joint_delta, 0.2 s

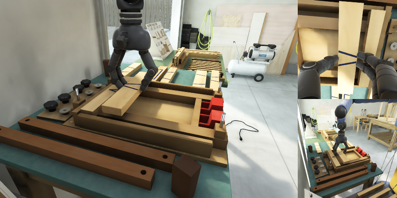R joints 85 27 -105 99 -74 -8 145, 738 -81 97, 1 0 -100, 96 27 1, 50, tips 0 -36 176, 15 36 178, -15 36 178. Torso joints 846. Base. Camera 416 316 310, 49 -74 -46, -83 -55 1

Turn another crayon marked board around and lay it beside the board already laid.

R497498496496505498503485t500522494i500482496m500482496 T502 B500500500
